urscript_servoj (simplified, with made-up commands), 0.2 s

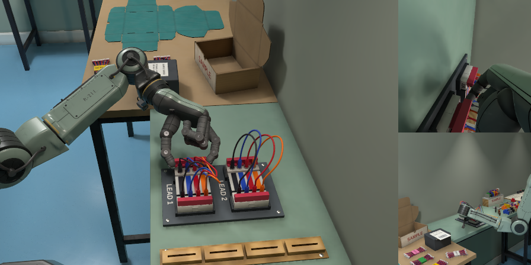R joints -37 11 100 -66 -96 0, 559 81 52, -2 -86 -52, 100 -2 1, 42, tips 21 14 144, 20 96 142, 8 54 76, -13 52 67. Torso joints 558. Base. Camera 516 -525 633, 8 77 -64, 100 -9 1
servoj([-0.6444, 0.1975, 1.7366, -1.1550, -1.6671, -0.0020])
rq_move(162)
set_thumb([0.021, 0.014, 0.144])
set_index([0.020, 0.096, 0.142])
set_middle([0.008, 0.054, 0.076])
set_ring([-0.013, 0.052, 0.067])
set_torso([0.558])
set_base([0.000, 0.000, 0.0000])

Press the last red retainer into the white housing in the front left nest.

servoj([-0.6438, 0.1948, 1.7273, -1.1515, -1.6622, 0.0075])
rq_move(196)
set_thumb([0.024, 0.044, 0.138])
set_index([0.023, 0.070, 0.136])
